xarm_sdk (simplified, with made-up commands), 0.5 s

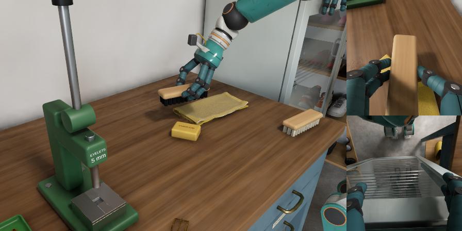R 301 39 1163, 0 0 -100, 0 100 0, 126, tips 0 -75 146, 12 74 147, -12 74 147. L 433 658 986, 20 57 -79, 94 -33 0, 39, tips 0 29 146, 12 -29 147, -12 -26 147. Camera -63 1201 1293, 62 -63 -46, -70 -71 3
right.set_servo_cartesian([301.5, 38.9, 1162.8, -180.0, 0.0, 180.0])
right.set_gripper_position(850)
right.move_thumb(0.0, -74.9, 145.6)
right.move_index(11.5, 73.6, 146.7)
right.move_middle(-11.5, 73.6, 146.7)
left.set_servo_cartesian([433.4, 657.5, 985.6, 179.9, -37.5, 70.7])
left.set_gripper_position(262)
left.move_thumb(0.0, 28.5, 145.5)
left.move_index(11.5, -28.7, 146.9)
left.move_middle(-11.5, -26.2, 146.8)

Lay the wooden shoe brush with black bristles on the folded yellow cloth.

right.set_servo_cartesian([301.6, 39.1, 1162.9, -180.0, 0.0, 180.0])
left.set_servo_cartesian([440.1, 558.1, 953.3, 179.3, -39.9, 83.3])
left.set_gripper_position(164)
left.move_thumb(0.0, 18.8, 143.1)
left.move_index(11.5, -20.4, 145.4)
left.move_middle(-11.5, -19.7, 145.6)
